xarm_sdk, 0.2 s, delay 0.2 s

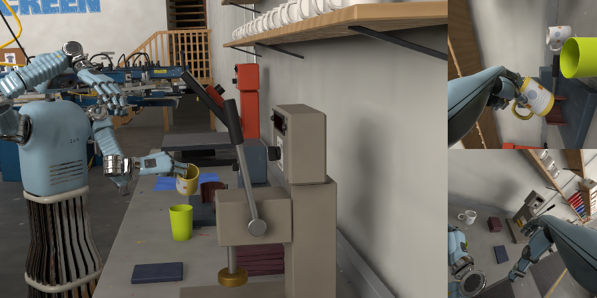R 539 -81 473, 0 0 -100, 100 0 0, 108, tips 16 23 126, 25 155 127, 7 155 127, -11 156 122, -28 156 103. L 563 169 210, -33 77 -54, -80 -54 -27, 0, tips 16 -85 125, 26 -99 127, 8 -102 126, -10 -65 58, -22 -63 51. Camera 1883 -1053 643, -65 73 -19, 75 66 -4
right.set_servo_cartesian([538.7, -80.7, 472.7, -180.0, 0.0, 90.0])
right.set_gripper_position(850)
right.move_thumb(16.1, 22.8, 126.3)
right.move_index(24.9, 155.3, 127.3)
right.move_middle(6.5, 155.1, 127.3)
right.move_ring(-11.4, 155.8, 122.5)
right.move_little(-28.0, 155.9, 103.0)
left.set_servo_cartesian([562.8, 168.8, 209.5, -153.2, 52.5, -34.2])
left.set_gripper_position(0)
left.move_thumb(16.2, -84.6, 124.6)
left.move_index(25.5, -99.5, 126.9)
left.move_middle(7.6, -101.6, 126.2)
left.move_ring(-9.7, -64.7, 57.6)
left.move_little(-22.0, -62.5, 50.8)

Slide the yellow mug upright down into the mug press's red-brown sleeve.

right.set_servo_cartesian([538.4, -81.1, 472.4, -180.0, 0.0, 90.0])
left.set_servo_cartesian([556.2, 235.7, 231.7, -151.7, 28.2, -15.2])
left.move_thumb(17.7, -93.5, 121.4)
left.move_index(24.4, -93.9, 124.6)
left.move_middle(6.5, -93.3, 122.5)
left.move_ring(-9.9, -65.0, 57.5)
left.move_little(-21.3, -62.5, 50.6)
